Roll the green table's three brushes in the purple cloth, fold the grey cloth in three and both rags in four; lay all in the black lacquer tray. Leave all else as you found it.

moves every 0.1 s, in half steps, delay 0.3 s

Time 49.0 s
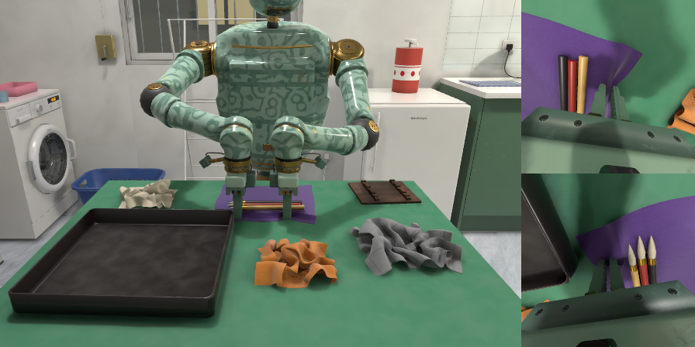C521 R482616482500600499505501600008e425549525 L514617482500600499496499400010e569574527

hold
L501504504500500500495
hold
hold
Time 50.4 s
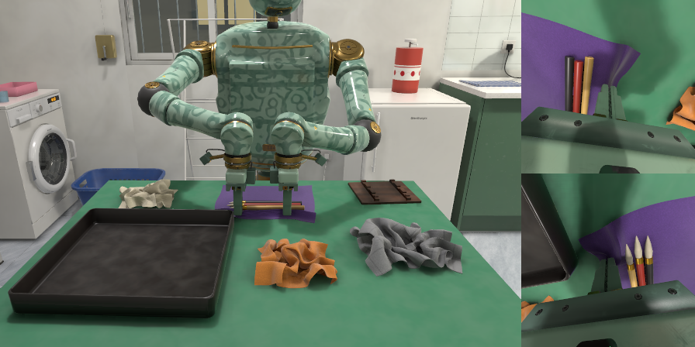C521 R482614483500600495505505600002e423548525 L514615483499600495496495400002e571575527

R500488512482500501500 L500488512482500501500
R501488516478500502500 L501490516478500500500
R501488520474500503500 L501490518476500500500
R500490520474498503500 L501490518476500500500
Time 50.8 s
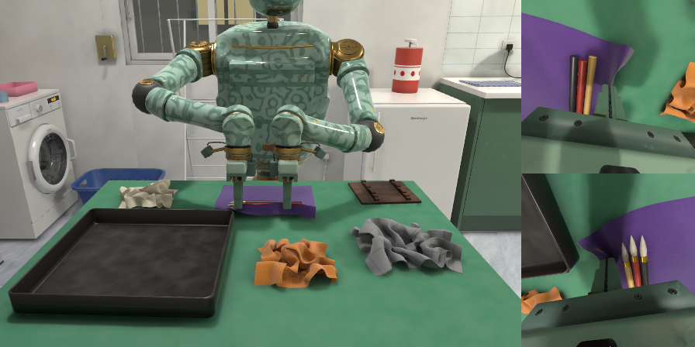C521 R482610485500599485505515599002e419546526 L514611485499599485496485401002e573576528

R501492518476498500500 L501492518476500500500
R501494516480500500500 L503494516478500502500
R500496514486500500500 L502496512484500501500
R501498508492500501500 L501498506492500499500
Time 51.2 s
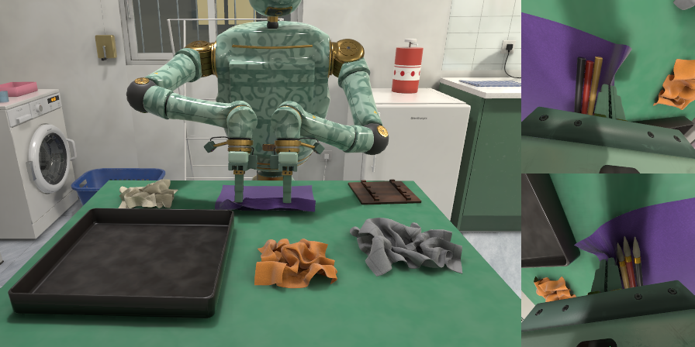C521 R482608489498594466504534594002e415545528 L514609488499594467496467406002e578579532

hold
hold
hold
hold
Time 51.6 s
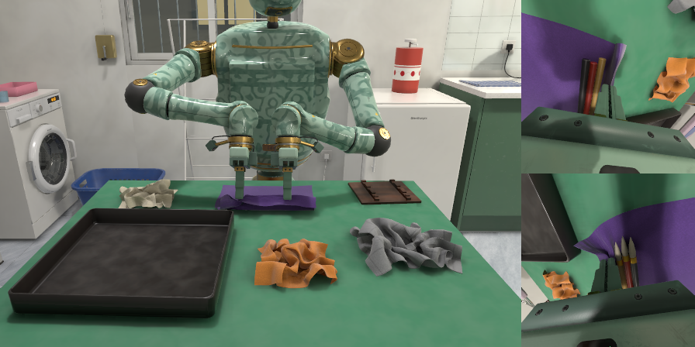C521 R483607491498591458504542590002e414546529 L514609490498591458496458409002e581581534

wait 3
R499498508492500499500 L501498508492500499500
R500498514482500501500 L500498514482500501500
R501498520474500503500 L501498520474500501500
R502498522472500501500 L502498524472500501500
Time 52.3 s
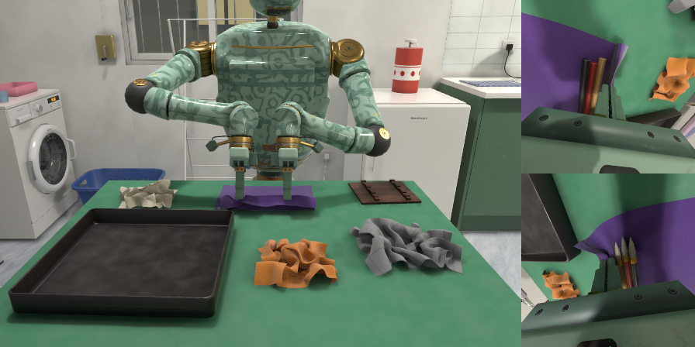C521 R483607491498591458504542591002e414546529 L514609490498591458496458409002e580581534

R502498524472500501500 L502498524472500501500
R500500524472500501500 L500498524472500501500
R502500522474500501500 L502500522474500501500
R501502520476500502500 L502502522476500500500
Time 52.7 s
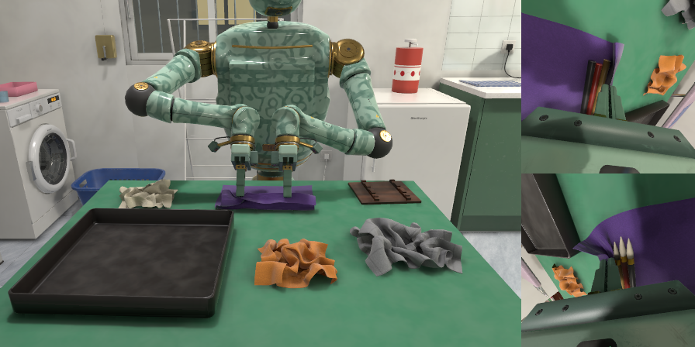C521 R483607495498582443503557582002e413549530 L515608494498582443497443418002e584584538

R501504520476500502500 L501502520476500500500
R501504520478500502500 L501504520478500500500
R501502518482500501500 L501504516482500501500
R502504514486500500500 L502504512486500500500
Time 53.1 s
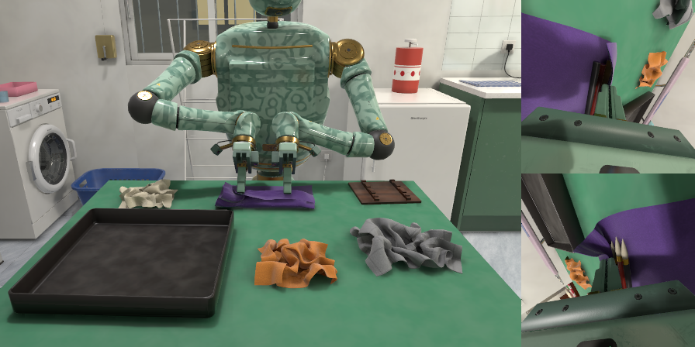C521 R483607499497569428503572569002e414555531 L515608499497569428497428431002e587587543

R501502506 L501502508
R498500502498500500500
hold
hold
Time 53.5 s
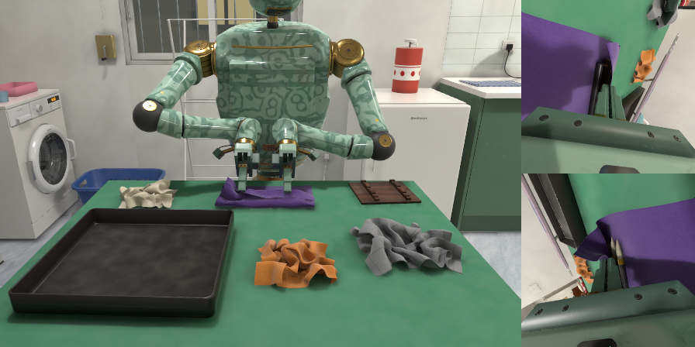C521 R484608503497558419503581558002e416562534 L515609503497558419498419442002e588588545

R500500500
hold
R500500502 L500500502
R501502504 L501502504
R501504506 L499504506
R499504508 L499506508
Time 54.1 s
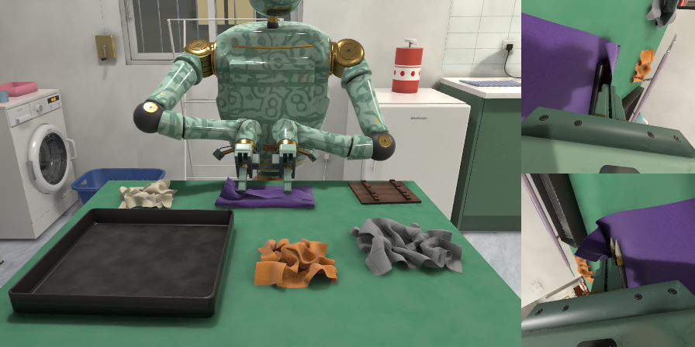C521 R483608503497557418503582557002e416562534 L515609503497558418498418442002e588588545

R499504508 L501506508
R501504508 L501504506
L501502504
R500500502
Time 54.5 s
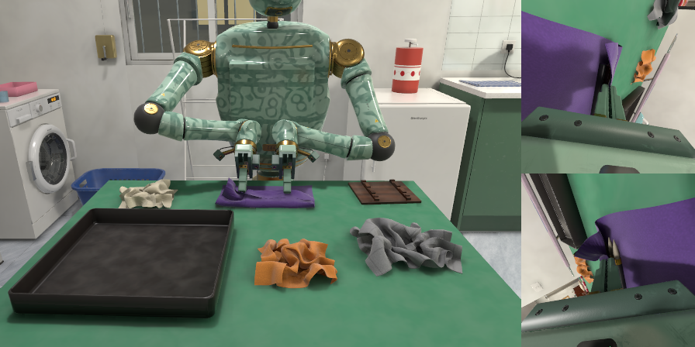C521 R484609504496557418502582557002e416563535 L515610504497558418497418442002e588589546

hold
hold
hold
R500500500500500500508
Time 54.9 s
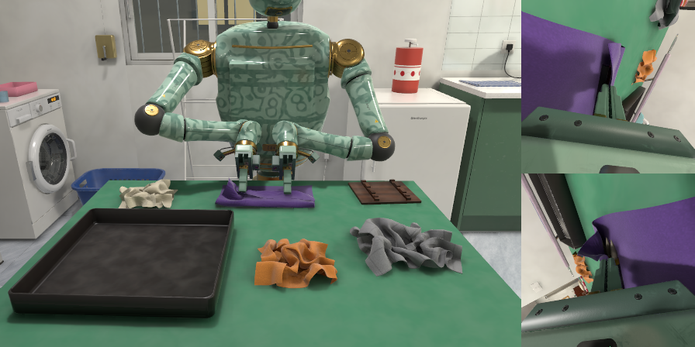C521 R484610505496557418503582557002e416564535 L515611505497558418497418442002e588589547

hold
R500500502498500500510
hold
hold
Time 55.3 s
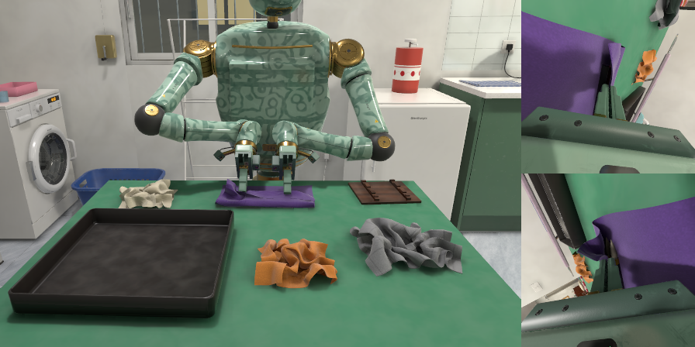C521 R484610505496558418503582557010e416564535 L515611505497558418497418442002e588589547

R500498500
R500498500500500500503
R499496508502500500500
R501494516504500499503e500502500
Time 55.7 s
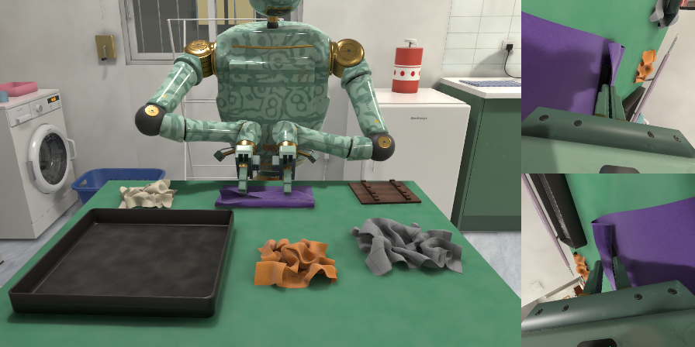C521 R484610505496557418503582557020e416565535 L515611505497558418497418442002e588589547

R503490528504500499500e503508504
R504486536506500501504e505510505
R503490528e504506501
R502496512502500500500
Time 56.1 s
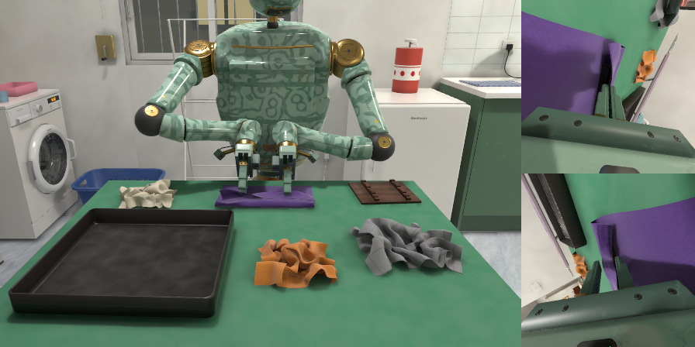C521 R484609507497558419503581558026e416565535 L515611505497558418497418442002e588589547

R500500502
hold
hold
hold
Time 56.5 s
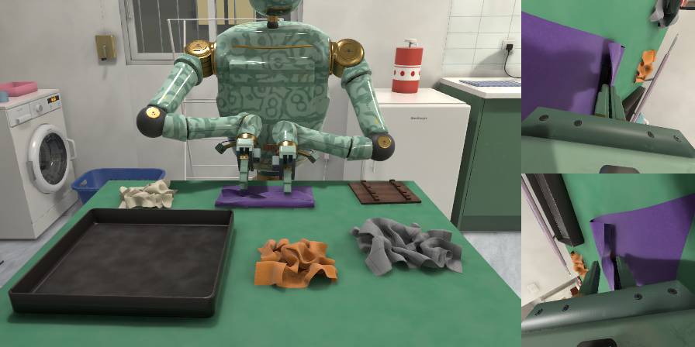C521 R484607512497561421503580561030e417566536 L515611505497558418497418442002e588589547

R500488498504498501500
R502476498508498501500
R501468496510498500500
R499466496512498500500
R499472494514498500500
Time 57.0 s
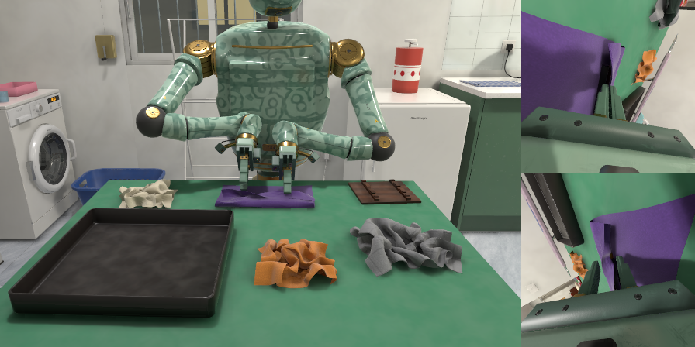C521 R484607512497562421502579562030e417565536 L515611505497558418497418442002e588589547

R501480492516498499506
R502488487518498499500
R503498483522500500508
R502502477526500499500
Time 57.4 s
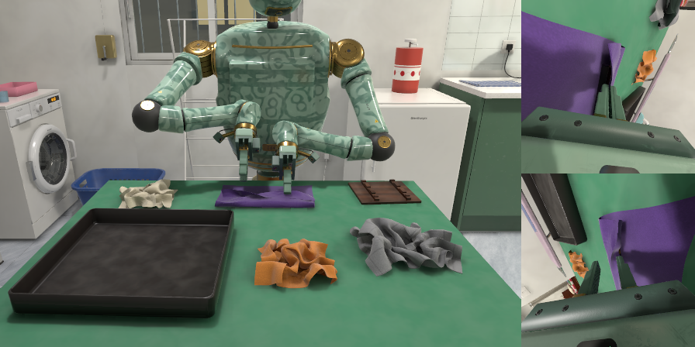C521 R484600511498569427501573569030e415561534 L515611505497558418497418442002e588589547

R503500473528500499506
R503500469530500499500
R504500467531500501506
R504502465531500501500
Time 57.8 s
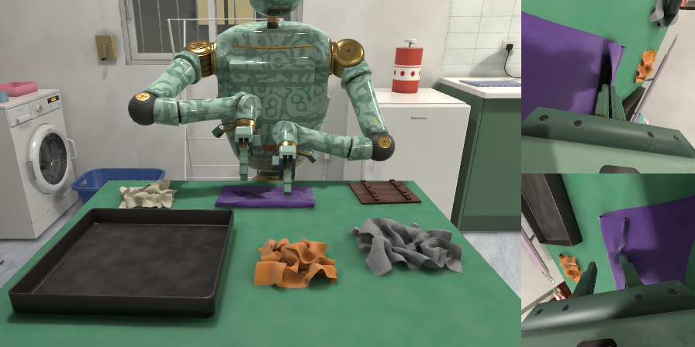C521 R485599507499580440501560580042e413555532 L515611505497558418497418442002e588589547

R504502465530500499505
R504502467530500499500
R505502471528500499506
R504502475524502500500
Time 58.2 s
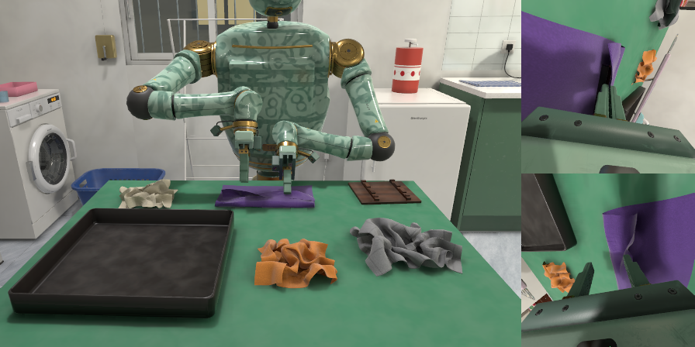C521 R486599500499592460501540592054e414551530 L515611505497558418498418442002e588589547

R502504479520500500500
R502510486518500499500
R502516489516500499504
R501524492514500500500
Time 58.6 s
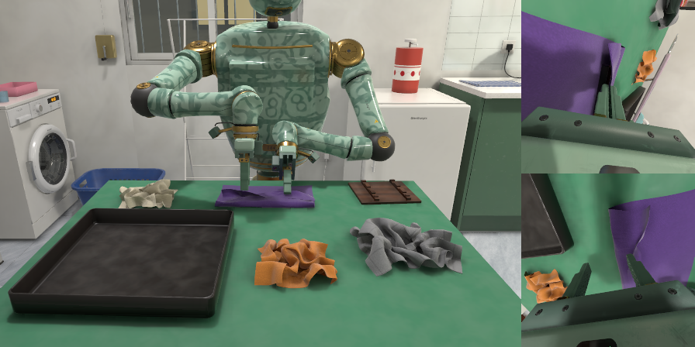C521 R487600493499598481501519598065e418548527 L515611505497558418497418442002e588589547

R501530494512500500500
R501528496508500501500
R499522496506500501500
R500512498
